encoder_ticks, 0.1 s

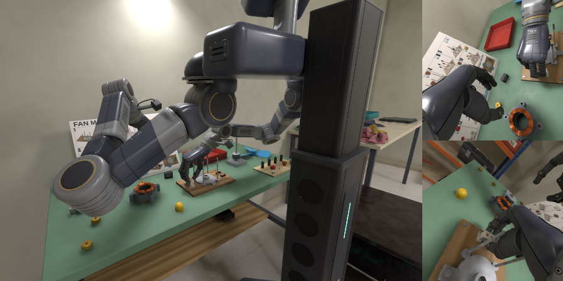R joints 21 51 -92 107 51 -49 -3, 316 142 42, 6 22 -97, 7 97 23, 10, tips 14 34 123, 24 59 125, 6 60 125, -10 43 56, -22 41 51. L joints 83 65 -64 117 92 -89 -22, 378 266 173, 0 0 -100, -64 77 0, 45, tips 15 -17 124, 24 -77 125, 7 -77 125, -10 -40 66, -21 -39 59. Torso joints 528. Base. Camera -312 503 388, 78 -58 -26, -60 -80 -2
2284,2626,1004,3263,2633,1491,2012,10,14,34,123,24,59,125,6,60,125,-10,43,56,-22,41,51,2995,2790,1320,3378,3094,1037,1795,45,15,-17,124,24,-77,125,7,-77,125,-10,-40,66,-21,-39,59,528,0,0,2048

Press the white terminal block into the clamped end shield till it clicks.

2269,2635,1009,3262,2628,1468,2027,0,17,54,116,22,47,121,6,51,121,-10,42,56,-21,41,52,2994,2790,1320,3378,3094,1037,1796,45,15,-16,124,24,-77,125,7,-77,125,-10,-40,66,-21,-39,59,528,0,0,2048
